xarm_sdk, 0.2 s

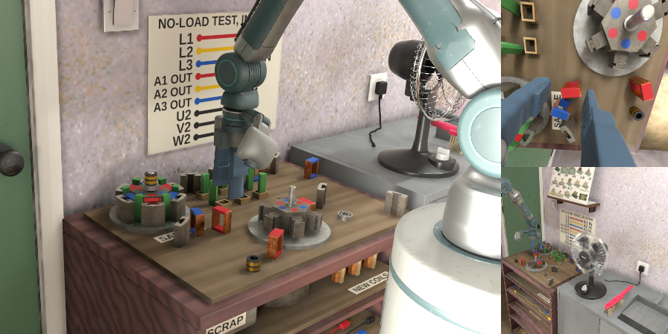R 558 -42 107, 0 -1 -100, -93 37 0, 50. Camera -204 929 604, 56 -75 -34, -79 -61 6
arm.set_servo_cartesian([558.5, -42.2, 107.4, -179.9, -0.3, -111.7])
arm.set_gripper_position(473)

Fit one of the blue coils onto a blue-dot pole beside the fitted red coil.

arm.set_servo_cartesian([580.8, -8.4, 92.1, -179.7, 0.3, -113.9])
